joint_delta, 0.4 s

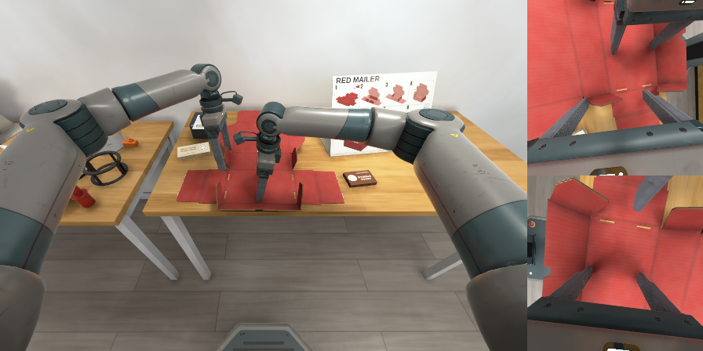R joints 85 18 -92 95 86 -79 -13, 597 14 16, 0 14 -99, 100 -1 0, 106. L joints 88 25 -87 72 99 -94 -43, 681 138 73, -18 -11 -98, -98 1 18, 128. Torso joints 618. Base. Head 0 46. Camera 133 0 545, 69 0 -72, 0 -100 0

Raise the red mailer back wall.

R483501491500481516500501 L528525496611513466590500 B500500500 E499500
